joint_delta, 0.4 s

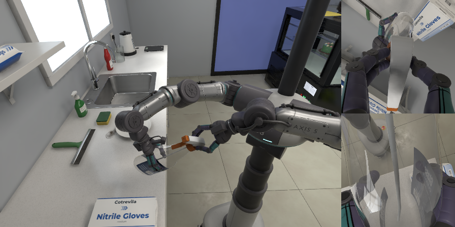R joints 114 18 37 33 -15 -101 -26, 422 -177 224, -24 41 -88, 86 51 0, 39, tips 0 -26 95, 8 23 97, -8 25 97. L joints 127 17 79 92 -67 -42 -34, 367 -85 332, 37 -66 -65, 46 74 -49, 17, tips 0 14 96, 8 -14 97, -8 -14 97. Torso joints 418. Camera 667 133 698, -56 -58 -59, -70 71 -5

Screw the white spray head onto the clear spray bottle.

R427428492315487352452485t500535485i500470488m500469487 L492501525516468477250485t500468475i500527484m500527484
